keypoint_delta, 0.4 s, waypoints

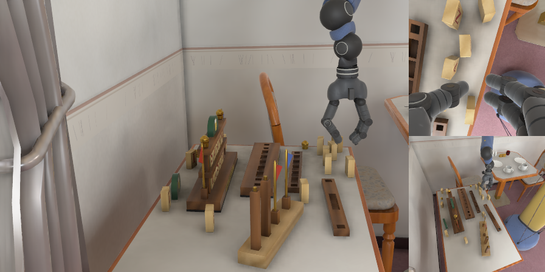R 398 449 1395, 2 100 0, 100 -2 0, 24, tips 0 -24 176, 15 23 178, -15 23 178. Base. Camera 541, -1 29 96, 100 5 0

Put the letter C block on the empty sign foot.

R476500563496500498504500505t500499500i500502500m500502500 B500500500
